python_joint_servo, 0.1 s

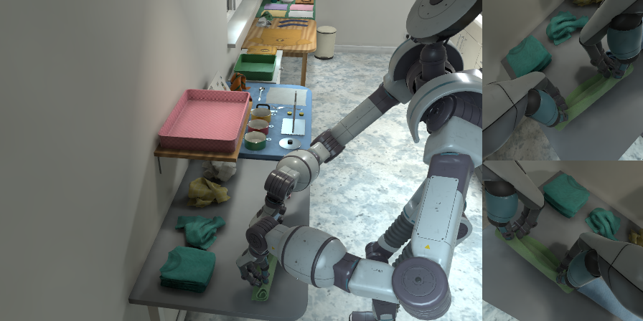R joints 51 6 -65 95 26 -95 65, 521 207 801, -40 5 -91, 91 7 -40, 0, tips 22 46 154, 30 66 156, 6 64 155. L joints 38 62 -44 105 60 -68 19, 538 366 798, -41 5 -91, -87 27 40, 0, tips 21 -50 154, 29 -71 154, 5 -67 154. Torso joints 535. Base. Camera 456 1285 1892, 13 -82 -56, -99 -15 -1
right.servo_j([0.889, 0.109, -1.135, 1.653, 0.450, -1.651, 1.142])
right.gripper.move(0.000)
right.move_thumb(0.022, 0.046, 0.154)
right.move_index(0.030, 0.066, 0.156)
right.move_middle(0.006, 0.064, 0.155)
left.servo_j([0.664, 1.080, -0.772, 1.834, 1.047, -1.178, 0.323])
left.gripper.move(0.000)
left.move_thumb(0.021, -0.050, 0.154)
left.move_index(0.029, -0.071, 0.154)
left.move_middle(0.005, -0.067, 0.154)
torso.move(0.535)
base.move(0.000, 0.000, 0.000)

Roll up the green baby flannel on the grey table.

right.servo_j([0.887, 0.111, -1.135, 1.651, 0.449, -1.647, 1.141])
right.move_thumb(0.022, 0.059, 0.150)
right.move_index(0.029, 0.056, 0.152)
right.move_middle(0.006, 0.061, 0.153)
left.servo_j([0.663, 1.080, -0.772, 1.835, 1.046, -1.178, 0.324])
left.gripper.move(0.001)
left.move_thumb(0.022, -0.060, 0.150)
left.move_index(0.029, -0.067, 0.153)
left.move_middle(0.006, -0.065, 0.153)
